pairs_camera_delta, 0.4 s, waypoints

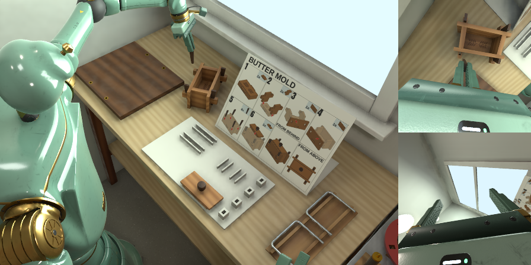R 177 239 714, 43 -90 -2, 50 22 83, 110. L -31 -327 1469, 27 71 65, -35 70 -62, 7. Base. Camera 1079, 1 -65 -76

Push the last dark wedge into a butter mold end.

R: position x=+0 y=+0 z=+0 | L: position x=-1 y=-9 z=+10 rotation rx=+0.5 ry=-1.7 rz=-1.9 grip=-7
